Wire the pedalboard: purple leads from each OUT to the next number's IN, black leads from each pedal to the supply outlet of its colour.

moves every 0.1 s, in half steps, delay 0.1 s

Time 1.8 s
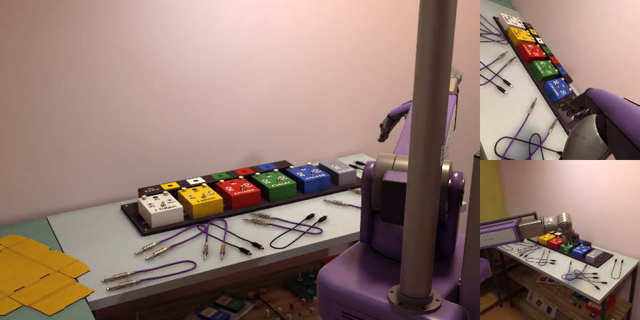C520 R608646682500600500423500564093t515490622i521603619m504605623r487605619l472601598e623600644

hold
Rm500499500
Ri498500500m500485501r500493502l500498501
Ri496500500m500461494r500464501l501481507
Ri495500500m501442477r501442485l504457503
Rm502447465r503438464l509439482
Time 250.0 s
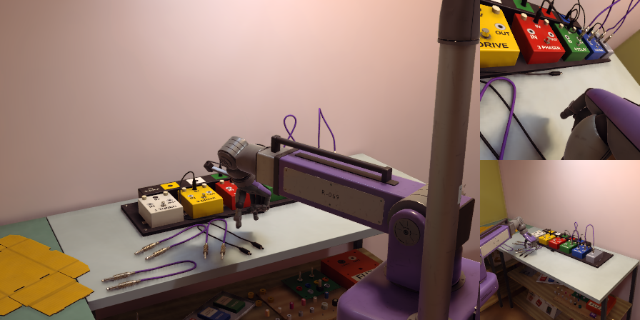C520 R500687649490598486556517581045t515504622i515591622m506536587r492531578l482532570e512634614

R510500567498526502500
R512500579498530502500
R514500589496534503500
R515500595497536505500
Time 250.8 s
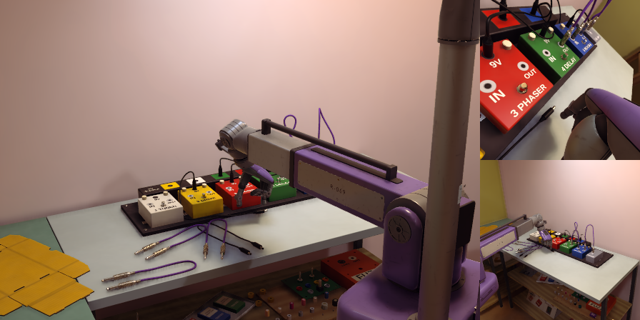C520 R504689682480597488585523548045t515504622i515591622m506536587r492531578l482532570e508634651

R506522535500514502500
R501526516
R501526504
R502522500
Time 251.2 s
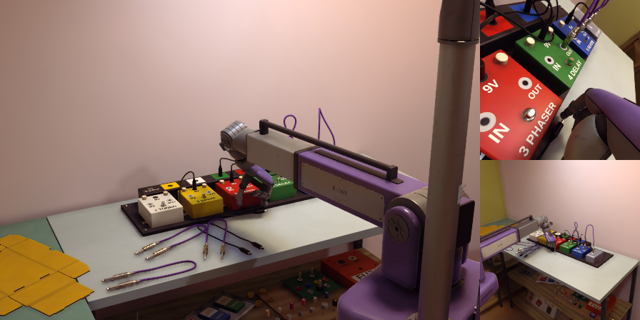C520 R504694687478597490587524543045t515504622i515591622m506536587r492531578l482532570e508638657

R506514489
R507504481
R496498487
R479498498
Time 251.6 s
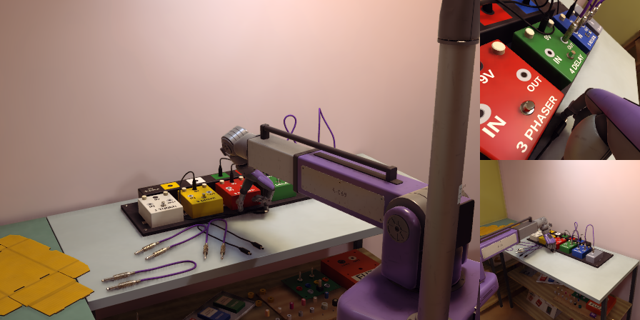C520 R505696685478597490587524543045t515504622i515591622m506536587r492531578l482532570e508640655

R469498499
R470498489
R484498478
R499498470
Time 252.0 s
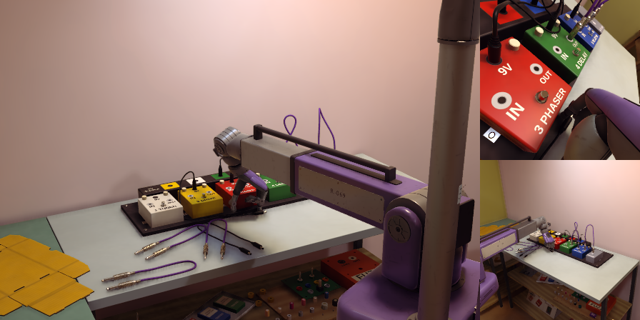C520 R499696684479597490587524543045t515504622i515591622m506536587r492531578l482532570e504640655

R508498466
R510498464
R510498464
R510498464
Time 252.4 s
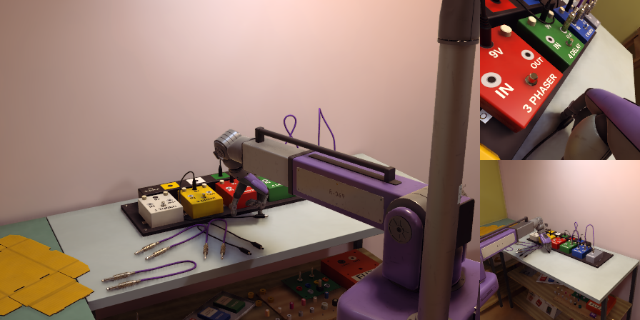C520 R500696677478597490587524543045t515504622i515591622m506536587r492531578l482532570e505640649

R510498464
R508496466
R507486472
R505474483
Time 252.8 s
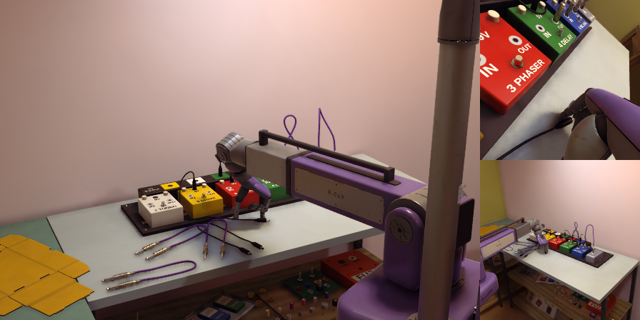C520 R502695670478597490587524543045t515504622i515591622m506536587r492531578l482532570e507639640

R503460495
R503454504
R501466506
R500486502
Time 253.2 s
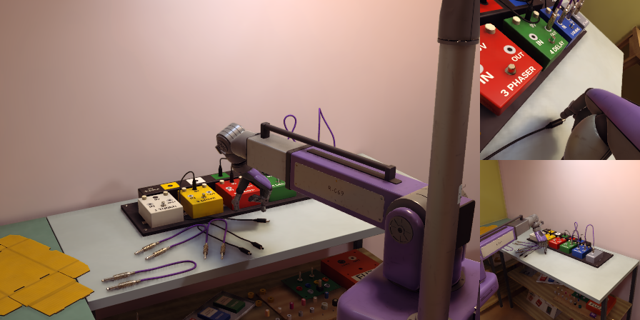C520 R503688669478597490587524543045t515504622i515591622m506536587r492531578l482532570e507634640

R500496500
hold
R502498500
hold
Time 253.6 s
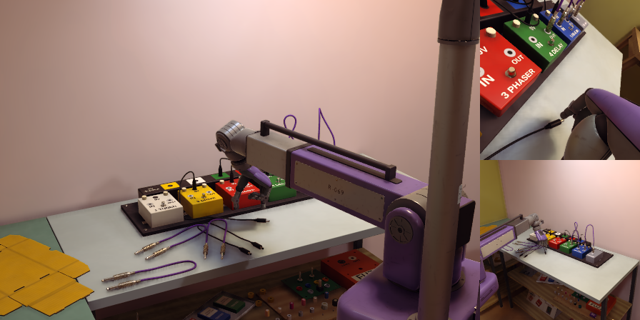C520 R502687670478597490587524543045t515504622i515591622m506536587r492531578l482532570e507633640

hold
R504496497496492501500t500501499i499499500
R503494493490484500500t501505493i500495494
R505490491486476500500t501509487i500492489
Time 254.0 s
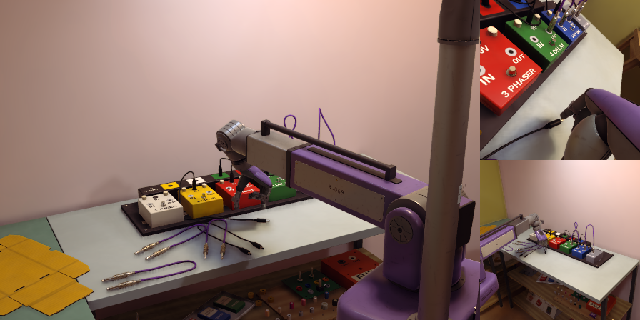C520 R503686669479597486585525547043t515505621i515590622m506536587r492531578l482532570e508632641

R506488489484470499500t501512486i501490484
R508486486482466499500t501510490i502490487
R507488484482466499500t501509494i502490493
R505488485482466501500t501509496i502490497
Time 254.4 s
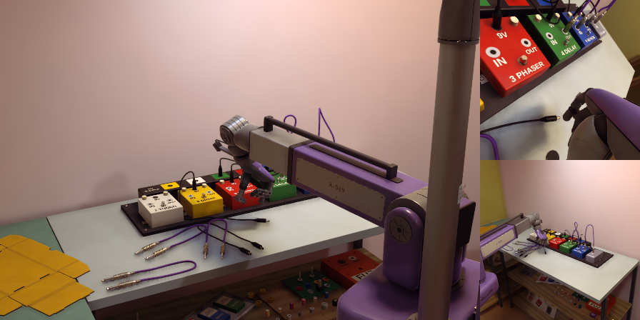C520 R504684666484595472575530559025t517518607i516578607m506536587r492531578l482532570e509630642

R505488485482466501500i500494500
R505486485480464500500i500495500
R505486485480464500500t500504500i500496500
R504488487482466499500t500503500
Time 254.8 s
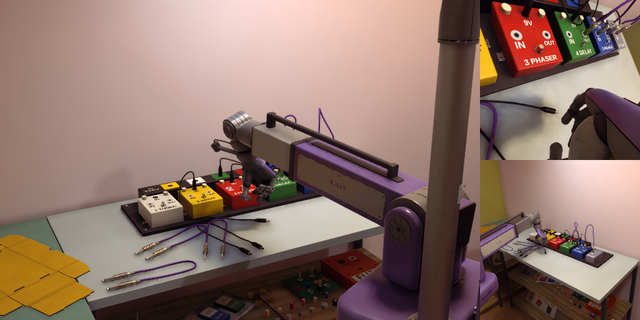C520 R505682663493590457559539571014t517525604i517570606m506536587r492531578l482532570e511628643

R505488485482466501500t500500499i501497499r500500499
R505488485480466500500t500506497i501491496m501499497r500499496l501500498
R505488485480466500500t500501500i500499500m501500500r500500499l500500501
R503488485482464499500t500503500i500497499m500500499r500500499l501500500
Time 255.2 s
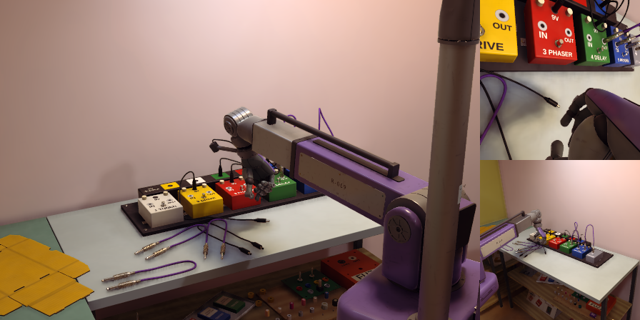C520 R506679659507582443539550577005t517530603i518563603m507536585r492531577l482532569e511625645

R503488485482464501500t500498502i499504502m500501502r500500501l500501502
R505488483482466501500t500498501
R505488485482468499500
R503490485484472499500t500499500
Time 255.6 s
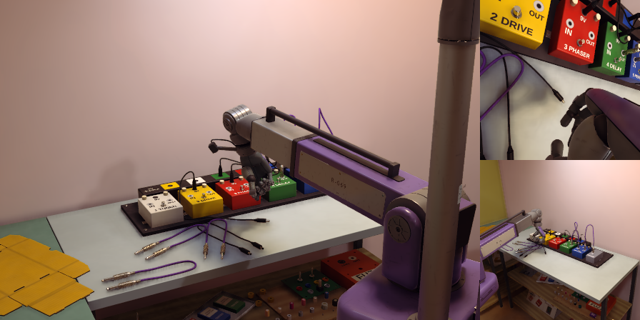C520 R507677656519576438522559578008t517528604i518567605m507536587r492531578l482532571e511624646

R502492489488478500500i500501500
hold
R502496498498496500500
hold
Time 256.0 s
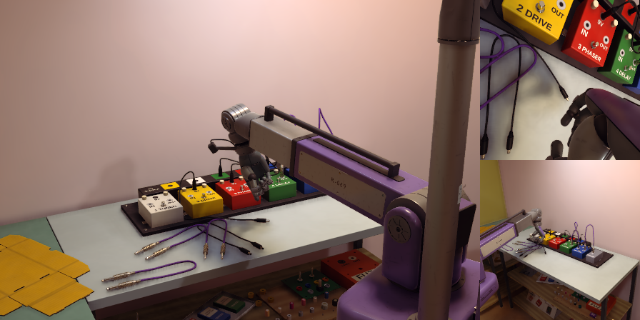C520 R508676654528571435512564576010t517528604i518568605m507537587r492531578l481533571e510624646

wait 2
R502496500
R502486500e500488502
R502472500e500474502
R502458500e500460502
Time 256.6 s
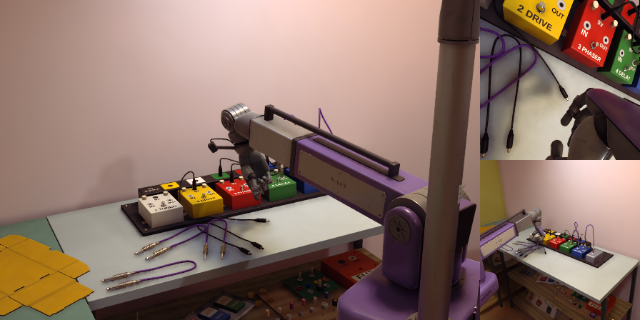C520 R508675654528571435512564576010t517528604i518568605m507537587r492531578l481533571e510623646

R502446500e500448500
R502440500e500442500
R502442500e500444500
R502446500e498450502
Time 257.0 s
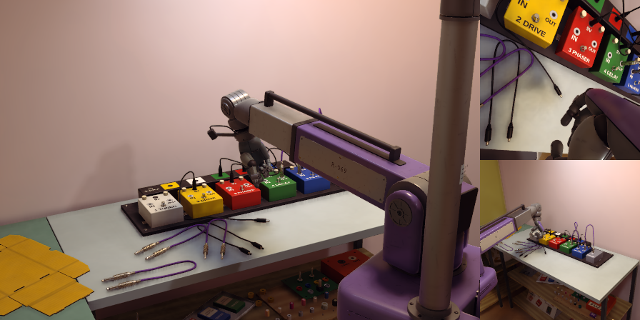C520 R508665654528571435512564576010t517528604i518568605m507537587r492531578l481533571e510613646

R502452500e500454500
R502458500e500460500
R502462500e498464500
R500460500e500460500
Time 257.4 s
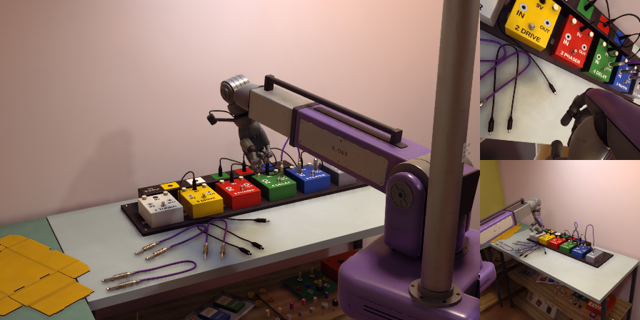C520 R508654654528571435512564576010t517528604i518568605m507537587r492531578l481533571e510601646

R500458500e500458500
R502456500e500456500
R502460498e500460500
R502468500e500468500
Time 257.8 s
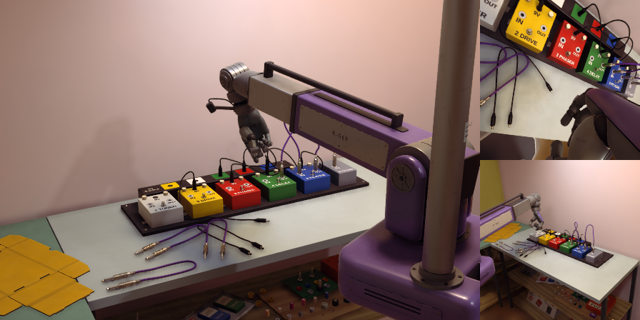C520 R508647654528571435512564576010t517528604i518568605m507537587r492531578l481533571e510595646

R502482500
hold
hold
B502499500
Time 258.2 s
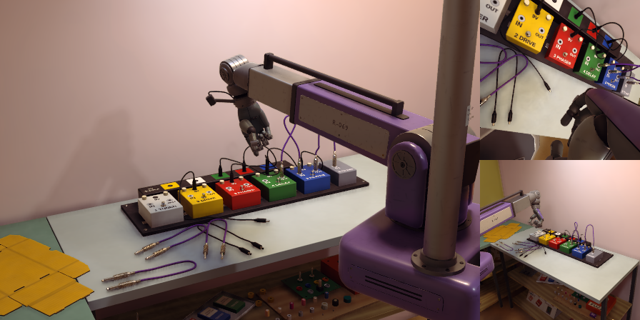C520 R508643654528571435512564576010t517528604i518568605m507537587r492531578l481533571e510591646

B512495500
B526488500
B538482500
B544479500
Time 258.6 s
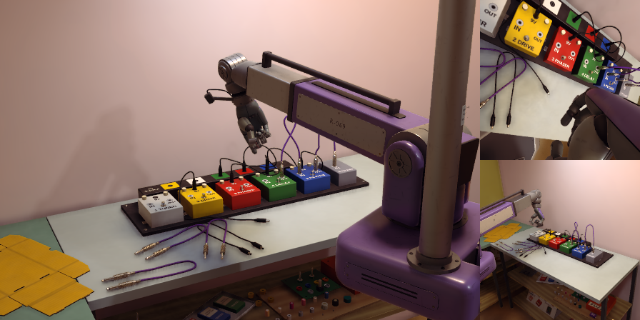C520 R504642661528571436512564576010t517528604i518568605m507537587r492531578l481533571e505591656

B545479501
B539482501
B528487500
B514494500
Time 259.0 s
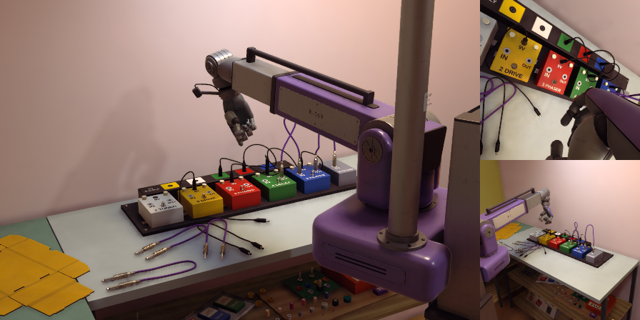C520 R496643678528571435512564576010t517528604i518568605m507537587r492531578l481533571e498591670

hold
hold
hold
hold
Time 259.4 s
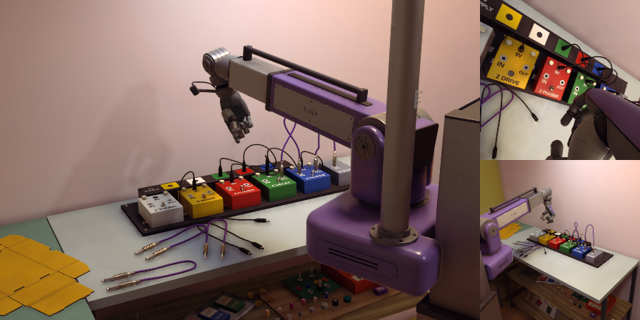C520 R495643681528571436512564576010t517528604i518568605m507537587r492531578l481533571e497591673

hold
hold
hold
R504504497496492503500
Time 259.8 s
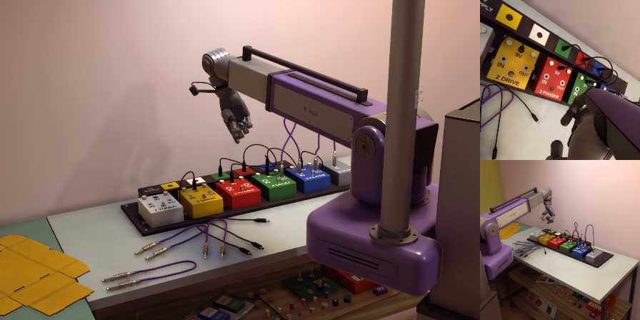C520 R495643681528571435512564576010t517528604i518568605m507536587r492531578l481533571e497591673

R507510495493482507500
R511514492492472510500
R512516490490468512500
R512520488488464514500
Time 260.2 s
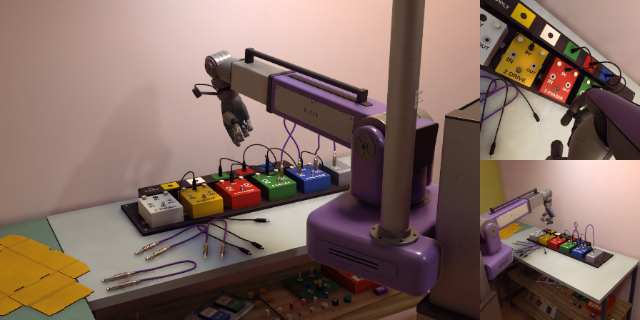C520 R496645680534570436498568573010t517528604i518568605m507537587r492531578l481533571e498592673

R512522488486464515500
R510522490486462515500
R510522490488464514500
R509522492488464514500
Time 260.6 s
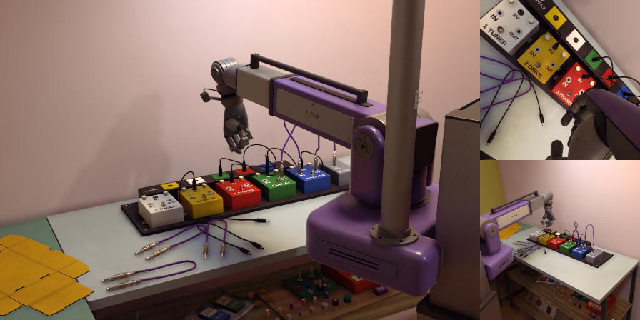C520 R498650678543567440474573563010t517528604i518568605m507537587r492531578l481533571e502596672

R509524492488464514500
R507524493486462515500
R507524493488462514500
R505524493490464514500
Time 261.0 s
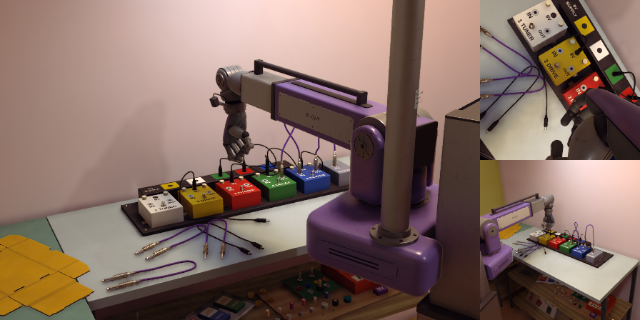C520 R500655677552567448449574544010t517528604i518568605m507537587r492531578l481533571e505602673

R505524493493464516500
R505522493495464519500
R505522493500464520500
R507522493506466521500
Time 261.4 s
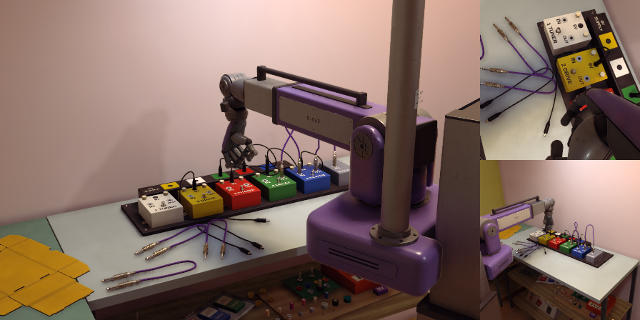C520 R501660676556571457434569528010t517528604i518568605m507537587r492531578l481533571e507605673

R507522493510468523500
R507522493512468522500
R505522493514466522500
R505522493514466520500
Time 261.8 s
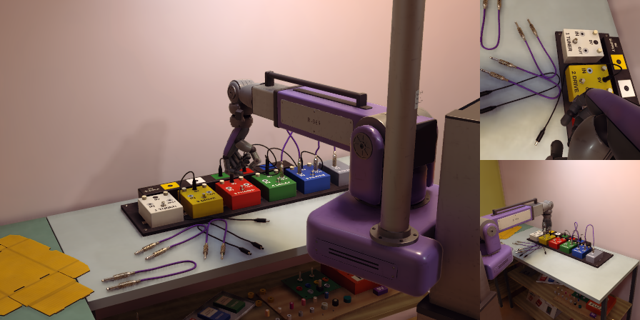C520 R502665675552581475419557515010t517528604i518568605m507537587r492531578l481533571e512608667

R505522493511464518500
R505526495508462513500
R505526495506462511500
R505528495501460508500
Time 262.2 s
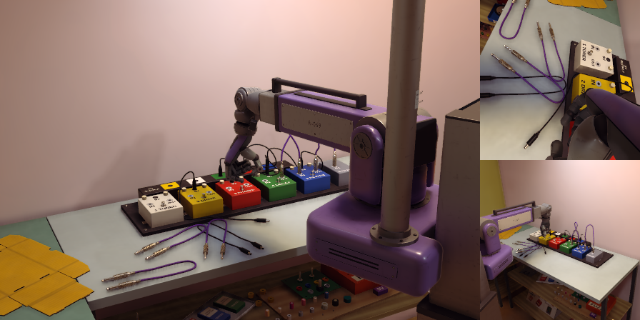C520 R502671675547588494412547497010t517528604i518568605m507537587r492531578l481533571e517611662

R505528495501460506500
R503528495501458504500
R503526495501458504500
R503526495501458504500
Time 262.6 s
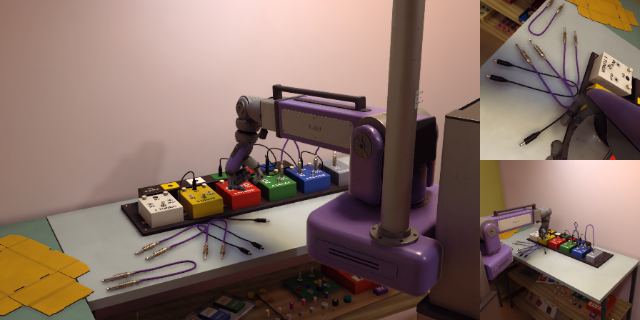C520 R503677675542590510415543468010t517528604i518568605m507537587r492531578l481533571e518617661

R505526495501460504500
R505526495500460502500
R505526495500460502500
R503524495498458502500
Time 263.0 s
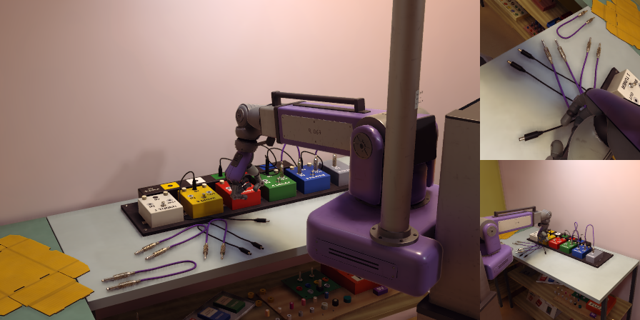C520 R503683674536591521427542446010t517528604i518568605m507537587r492531578l481533571e517622661

R504524497496460501500
R504524499491460497500
R504522499485462495500
R502518500480466491500
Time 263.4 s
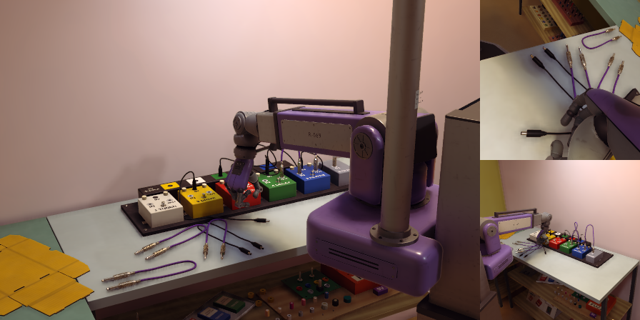C520 R504687674531592526443539428010t517528604i518568605m507537587r492531578l481533571e516626662

R502514502476470490500
R502512502472472489500
R501512504471474487500
R500512502471476487500
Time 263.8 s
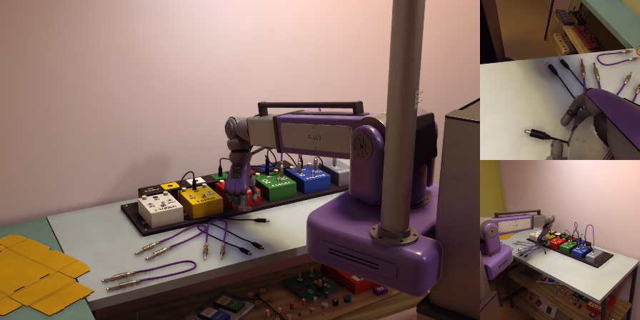C520 R504691674533593515466527410010t517528604i518568605m507537587r492531578l481533571e508632673

R500512502471476487500
R500510502474480488500
R500506502478484490500
R500502500
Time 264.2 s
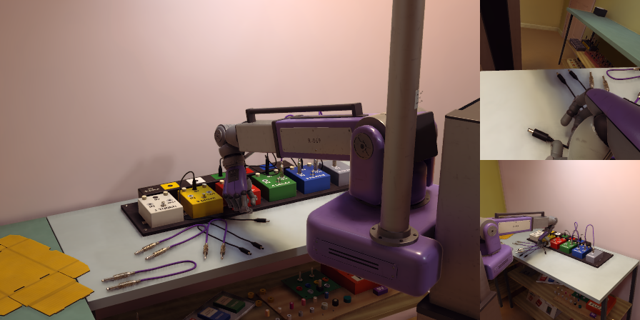C520 R504693674539592505480513403010t517528604i518568605m507537587r492531578l481533571e502638679

hold
R502500500500500500500
hold
hold
R516512497495500497500
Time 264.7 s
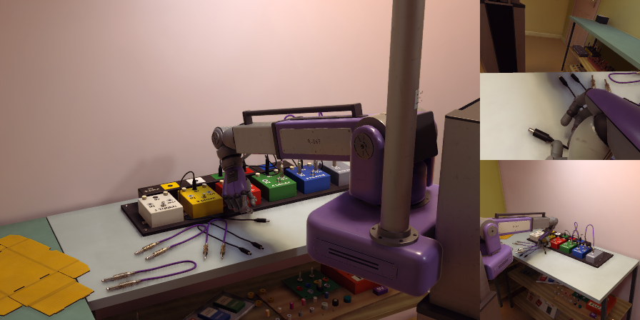C520 R504693674540592502482510402010t517528604i518568605m507537587r492531578l481533571e500640681

R528528495491500495500
R528536495491500495500
R518532497491500495500
R510530498491500495500
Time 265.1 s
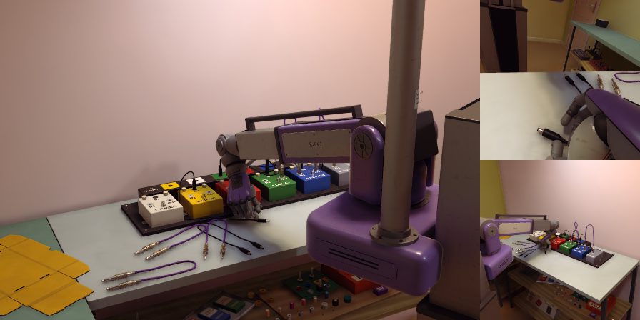C520 R508700673543590497483505402010t517528604i518568605m507537587r492531578l481533571e502647682

R506526501491500495500
R502516500
R502508500
Rt500504500i500497501
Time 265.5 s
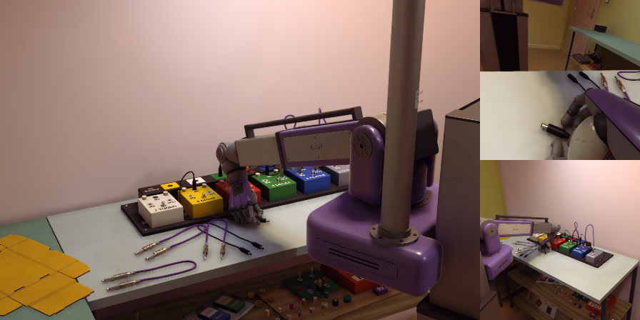C520 R509703672545589493483501402009t518528604i518567604m507536587r492531578l481533571e501651684

Rt500505500i500497501
hold
Ri500496500
Rt499502500
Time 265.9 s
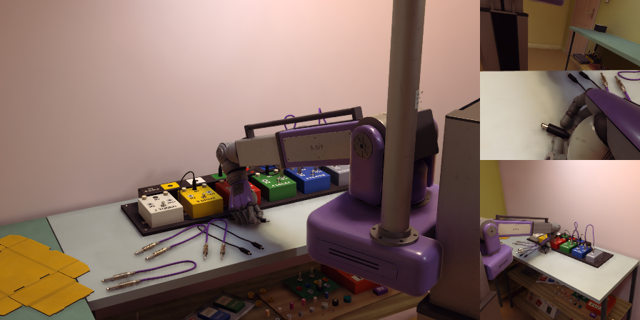C520 R509703673545589493483501402003t518532603i519563604m507536587r492531578l481533571e501651684

Ri500496500
Rt499503501i500497501
Rt499503501i500497500
Rt499504501i500496500
